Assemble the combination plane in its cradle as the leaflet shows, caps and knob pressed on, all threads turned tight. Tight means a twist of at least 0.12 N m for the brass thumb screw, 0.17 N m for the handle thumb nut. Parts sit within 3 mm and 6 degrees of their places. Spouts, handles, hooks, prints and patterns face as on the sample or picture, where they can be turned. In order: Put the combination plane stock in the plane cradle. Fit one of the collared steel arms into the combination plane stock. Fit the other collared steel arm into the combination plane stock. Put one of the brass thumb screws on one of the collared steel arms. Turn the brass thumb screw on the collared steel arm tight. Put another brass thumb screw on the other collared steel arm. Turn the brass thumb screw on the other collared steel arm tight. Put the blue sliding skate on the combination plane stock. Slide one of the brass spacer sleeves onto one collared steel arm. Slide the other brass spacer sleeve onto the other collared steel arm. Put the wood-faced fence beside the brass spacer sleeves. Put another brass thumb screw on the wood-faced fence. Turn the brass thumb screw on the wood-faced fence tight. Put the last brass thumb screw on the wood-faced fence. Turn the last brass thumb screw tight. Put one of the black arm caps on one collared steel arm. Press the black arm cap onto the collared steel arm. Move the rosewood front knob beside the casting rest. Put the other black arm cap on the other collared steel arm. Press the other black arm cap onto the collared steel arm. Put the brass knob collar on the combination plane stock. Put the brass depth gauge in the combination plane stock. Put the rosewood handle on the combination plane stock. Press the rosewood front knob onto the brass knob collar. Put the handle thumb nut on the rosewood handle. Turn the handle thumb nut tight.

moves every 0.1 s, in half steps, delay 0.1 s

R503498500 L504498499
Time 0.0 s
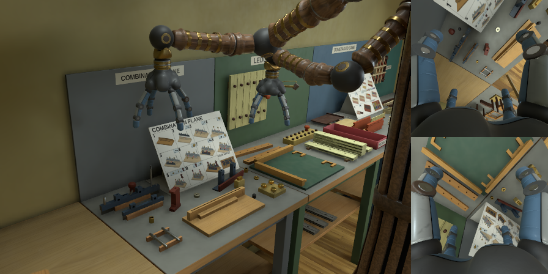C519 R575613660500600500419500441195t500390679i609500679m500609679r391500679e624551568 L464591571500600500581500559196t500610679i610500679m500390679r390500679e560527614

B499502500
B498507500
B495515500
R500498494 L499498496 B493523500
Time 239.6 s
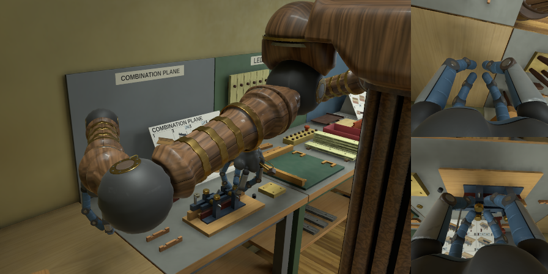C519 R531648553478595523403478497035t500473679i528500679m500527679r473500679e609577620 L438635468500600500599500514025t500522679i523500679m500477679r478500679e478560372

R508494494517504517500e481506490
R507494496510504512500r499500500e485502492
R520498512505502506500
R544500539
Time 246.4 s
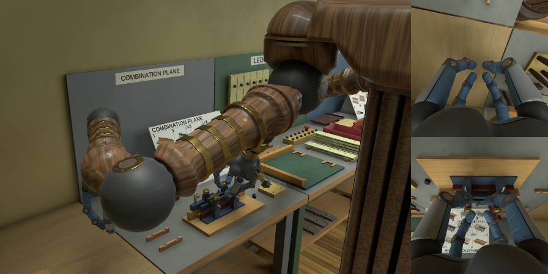C519 R522647547466587537406465496037t500470680i527500679m500527679r472500679e595576613 L438635468500600500599500514025t500522679i523500679m500477679r478500679e478560372

R573498543t500499500e568488542
R579498565e585478551
R563498567e584474547
R524500553e553478528
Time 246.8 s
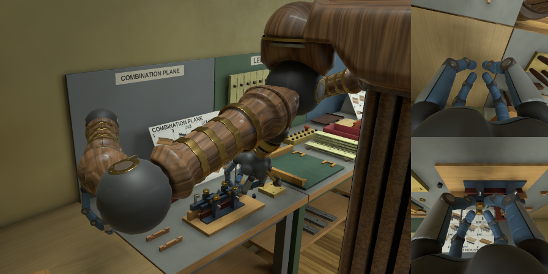C519 R534647554465586537407464496034t500473678i527500679m500527679r472500679e607575620 L438635469500600500599500514025t500522679i523500679m500477679r478500679e477560372

R483498530e511486509
R453500488e460504484
R437500451e422518461
R430498433i506504502e409522449
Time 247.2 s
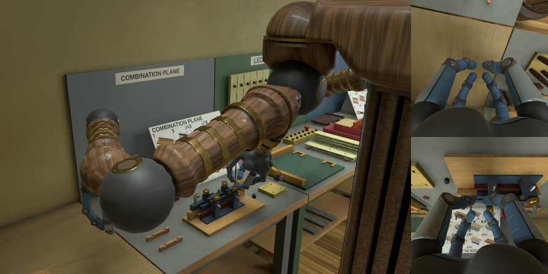C519 R533648561466587536407465496034t500473679i522493677m500527679r472500679e611572622 L438635469500600500599500514025t500522679i523500679m500477679r478500679e478560372

R430496433i512518506e413520448
R463498447i509516504e444516461
R505504469t500510497i502504501e483514483
R549500505e530502517
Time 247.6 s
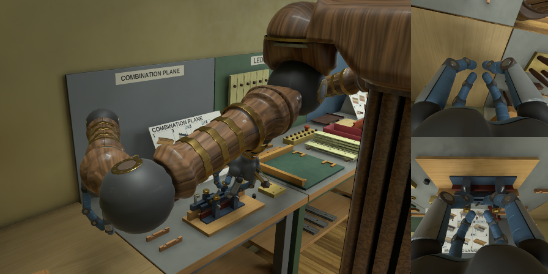C519 R522647547467587537406466496037t500471679i528500679m500527679r472500679e594576613 L438635468500600500599500514025t500522679i523500679m500477679r478500679e478560372

R575498541t500501500e566490541
R576498564t500499500i499499500e585480551
R561498566e584476547
R524500553e553478528
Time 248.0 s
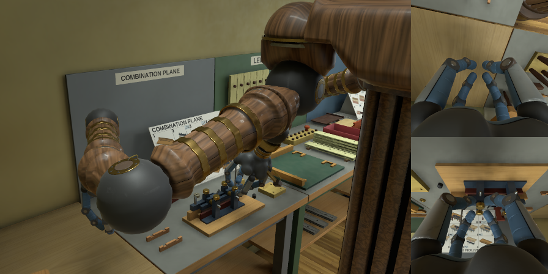C519 R534647554465586537407464496034t500473679i528500679m500527679r472500679e607574620 L438635469500600500599500514025t500522679i523500679m500477679r478500679e477560372

R485500531e512486508
R453500490e459502482
R437498451e422518461
R429496432i505504502e409524449
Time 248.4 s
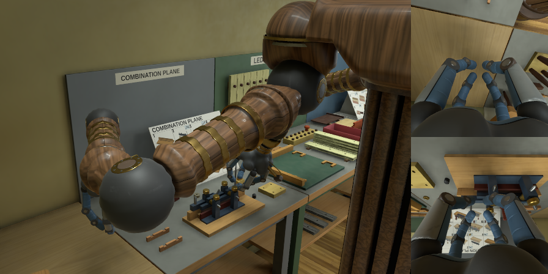C519 R533648561466587536406465496035t500472679i523493677m500527679r472500679e611572623 L438635469500600500599500514025t500522679i523500679m500477679r478500679e478560372

R430496433i510518506e413518448
R465500446i506514503
R504504468t500512497i502504501
R549500505t500504499i499500500
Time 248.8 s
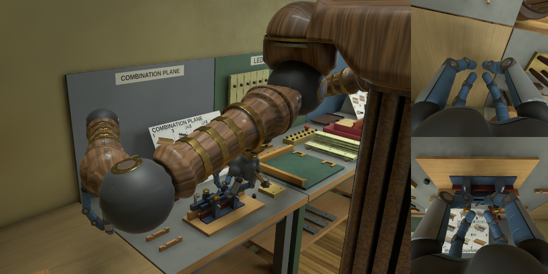C519 R522647547467587537406466496037t500470679i528500679m500527679r472500679e594576613 L438635468500600500599500514025t500522679i523500679m500477679r478500679e478560372

R575496541t500501500e566488541
R576498564t500499500e582476551
R563500567e581472546
R524500553
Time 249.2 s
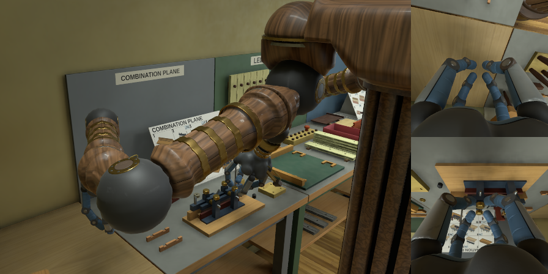C519 R534647554465586537407464496034t500474679i527500679m500527679r472500679e607574620 L438635469500600500599500514025t500522679i523500679m500477679r478500679e477560372

R483498530
R454500489
R439500452e422516461
R429498435i506504502e406518448
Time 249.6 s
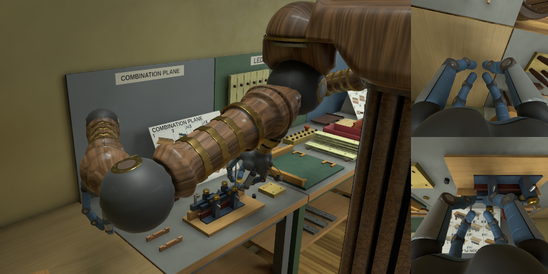C519 R533648561466587536407465496034t500473679i522493677m500527679r472500679e611572623 L438635469500600500599500514025t500522679i523500679m500477679r478500679e478560372

R429496432i512518506e412518446
R462500446t500503499e444518461
R504502468t500512497i502504501e483516483
R549500505t500503499e530504517
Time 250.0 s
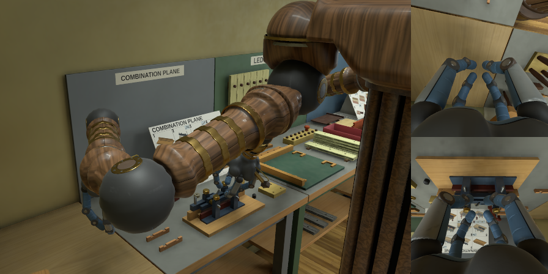C519 R522647547467587537406466496037t500470679i528500679m500527679r472500679e594575613 L438635468500600500599500514025t500522679i523500679m500477679r478500679e478560372

R575498541i499499500e566488541
R576498564t500499500e585480551
R563498567e584474547
R524500553e552476530
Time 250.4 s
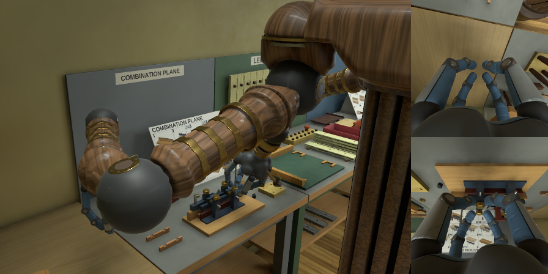C519 R534647554465586536407464496034t500473679i528500679m500527679r472500679e607574620 L438634469500600500599500514025t500522679i523500679m500477679r478500679e477560372

R483500530
R454500489
R439498452e424516463
R429496435i505504502e408518450
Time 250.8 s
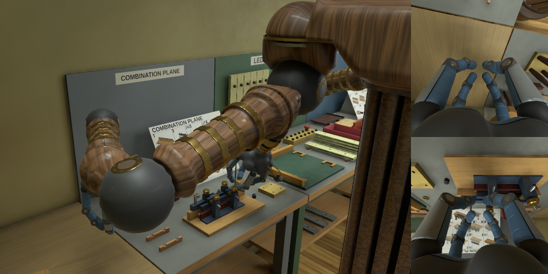C519 R533648561466587536407465496034t500473679i523493677m500527679r472500679e611571623 L438635469500600500599500514025t500522679i523500679m500477679r478500679e478560372

R429496429i512518506e412520446
R459496440i517529510
R502500462t500515495i504508502
R545500506t500505498i499500500
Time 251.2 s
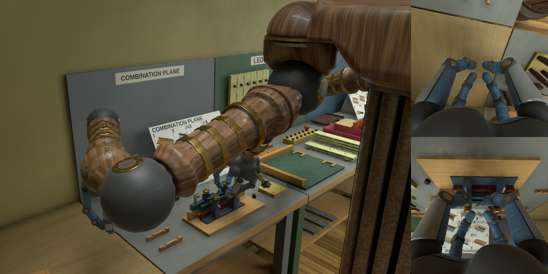C519 R522647547467587537406466496039t500469680i528500679m500527679r472500679e594575613 L438635468500600500599500514025t500522679i523500679m500477679r478500679e478560372

R563498541t500501500i498497499e561488540
R545498538496500498500
R514500514492500494500
R497502503488498486500
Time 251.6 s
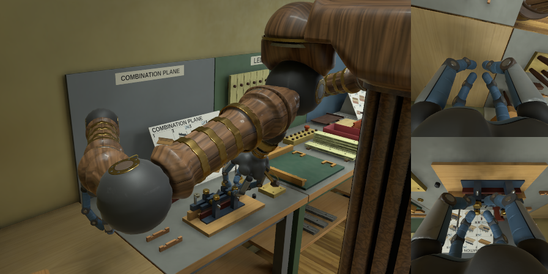C519 R531648552466587535406465496034t500473679i528500679m500527679r472500679e603574618 L438634469500600500599500514025t500522679i523500679m500477679r478500679e477560372

R494504502483496480500
R495504507480496480500
R498504510479496478500
R501502510478496477500e512490508
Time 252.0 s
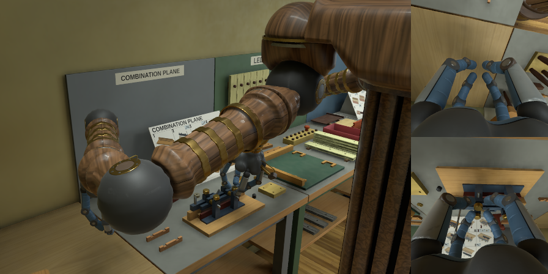C519 R530649552477594524403477498034t500473679i528500679m500527679r472500679e607573620 L438635468500600500599500514025t500522679i523500679m500477679r478500679e478560372

R499502508476496478500e508490506
R495504507478496480500
R495504507480496483500
R498500504484496487500
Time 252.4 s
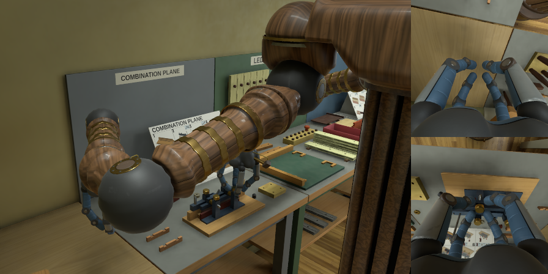C519 R530650554493600507400493497034t500473679i528500679m500527679r472500679e609572622 L438635469500600500599500514025t500522679i523500679m500477679r478500679e478560372

R501500502491498492500
hold
R503500500499500498500
hold
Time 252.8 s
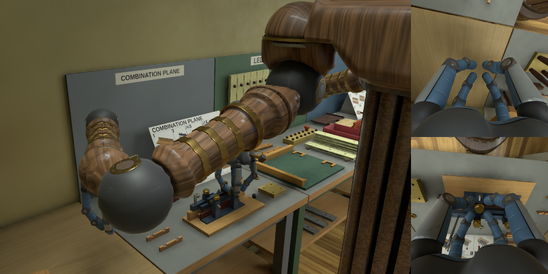C519 R529650554500600499400500496034t500473679i528500679m500527679r472500679e610573621 L438635469500600500599500514025t500522679i523500679m500477679r478500679e478560372

hold
hold
R500498500501496502500t500505500i495500500m500495500r505500500
R498498501504494502500
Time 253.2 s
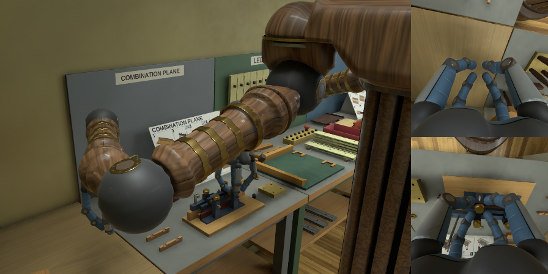C519 R529650554501600499400501496034t500473679i528500679m500527679r472500679e610573621 L438635469500600500599500514025t500522679i523500679m500477679r478500679e478560372

Rt500505500i495500500m500495500r505500500
Rt500505500i495500500m500495500r505500500
Rt500505500i495500500m500495500r505500500
Rt500500499i495500500m500495500r505500500
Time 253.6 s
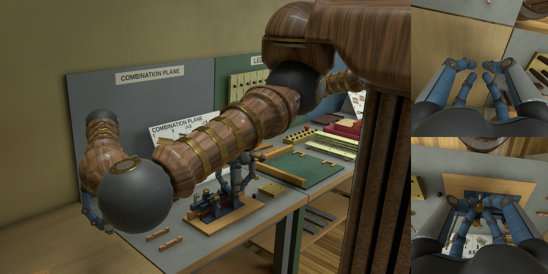C519 R529650555500600500400500493023t500479679i522500679m500522679r478500679e609572621 L438635468500600500599500514025t500522679i523500679m500477679r478500679e478560372

Ri494500500m500499500r501500500
Rt500512494i485500491m500484491r515500491
Rt500524487i470500480m500470480r530500480
R503500500500504500500t500527484i465500473m500465474r536500474
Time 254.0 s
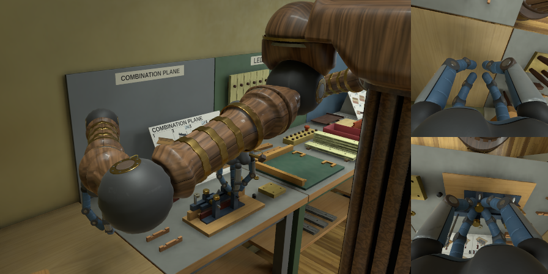C519 R529650555500600500400500493019t500480678i519500680m500519679r480500679e609572621 L438635469500600500599500514025t500522679i523500679m500477679r478500679e478560372

R503498500498524501500t500523487i470500479m499469479r531500479
R501498502498544501500t500525484i466500475m499466475r534499476
R501498502500552500500t500527482i463501471m498462472r537498473e502520493
R501498502500556500500t500528481i460502469m496461470r538497471
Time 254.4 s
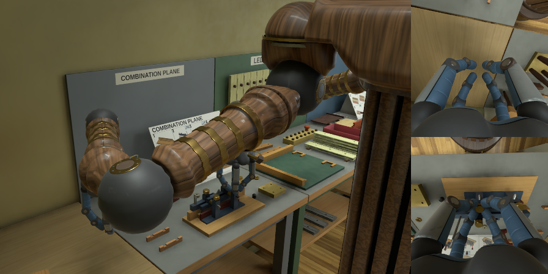C519 R529651555500600500400500510017t500482678i518499679m503518678r482502678e610575621 L438635469500600500599500514025t500522679i523500679m500477679r478500679e478560372

R500498500501556502500r537495472
R501496502501556502500i460505469m493461470e504522492
R501496502501556502500r537492472
R500496503500552500500i460508469m489462471r536490472
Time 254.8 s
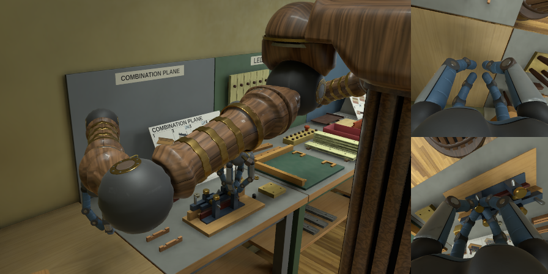C519 R529651555500600500413500549016t500482678i518495678m506517678r483505678e611580619 L438635468500600500599500514025t500522679i523500679m500477679r478500679e478560372

R500496503500532500500i461510469r536488472
R501496502501512502500t501528481i461512469m485463471r535486472
Rt501528481i461514469
Rt501528481m484463471r535484472
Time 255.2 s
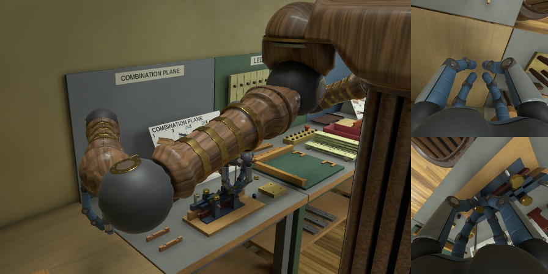C519 R529651555501600499428501569015t500482678i518493678m509516677r484507677e612584618 L438635469500600500599500514025t500522679i523500679m500477679r478500679e478560372

Rt501522487i467508477m490469478r530491479
Rt500508496i489504494m496489494r510496494
Rt500499500i501500500m500501500r499500500
Rt500499500
Rt500499500i501501500m499502500r498500500
Rt500499499i501501499m499502499r498500499
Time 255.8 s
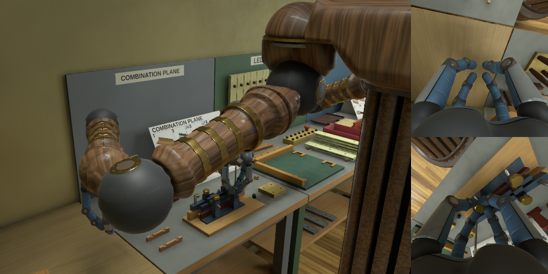C519 R529651555500600500428501569018t500480679i520492679m510518678r483507677e612584618 L438635469500600500599500514025t500522679i523500679m500477679r478500679e478560372

Rt500495499i505502499m498507500r494498500
Rt500493499i508505500m495508501r492496501
Ri507506501m494507502r493495502
Rt500498500i503505501m494504501r495496501
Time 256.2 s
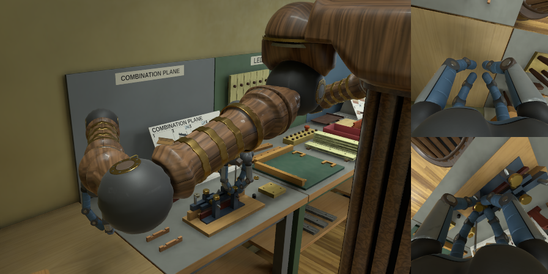C519 R529650555500600500428500569030t500474678i524495678m507523677r477505677e612584618 L438635469500600500599500514025t500522679i523500679m500477679r478500679e478560372

Rm496503501r497497501
Rm495504501
Rm495504501
hold
Rm495505502
